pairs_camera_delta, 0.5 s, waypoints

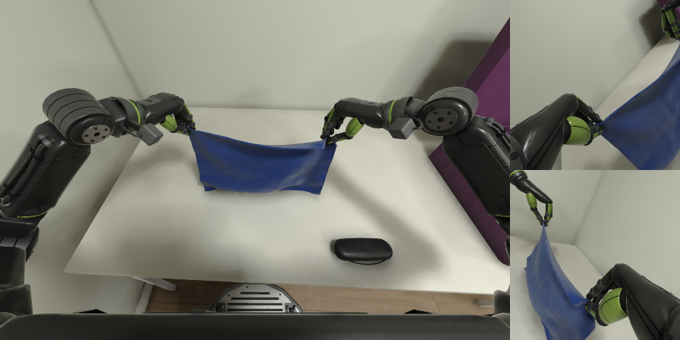R 185 -91 497, -35 44 83, -55 -81 20, 0, tips 16 31 124, 22 47 125, 5 45 125, -12 47 122, -28 49 109. L -174 -105 491, 17 32 93, -40 89 -23, 0, tips 16 -42 125, 22 -57 127, 4 -43 124, -12 -47 122, -28 -49 109. Base. Head 0 52. Camera 585, 0 -62 -79

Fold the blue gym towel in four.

R: position x=+0 y=-5 z=+57 thumb thumb_x=+3 thumb_y=+36 thumb_z=-17 index index_x=-4 index_y=-20 index_z=-11 middle middle_x=+1 middle_y=-9 middle_z=-6 ring ring_x=+0 ring_y=+1 ring_z=+0 little little_x=+0 little_y=+0 little_z=+0 | L: position x=+1 y=-4 z=+57 rotation rx=+0.2 ry=+0.3 rz=+0.0 thumb thumb_x=+4 thumb_y=-39 thumb_z=-23 index index_x=-4 index_y=+27 index_z=-13 middle middle_x=+1 middle_y=+8 middle_z=-5 ring ring_x=+0 ring_y=-1 ring_z=+0 little little_x=+0 little_y=-1 little_z=+0 | head pan=-0.1 tilt=+0.1
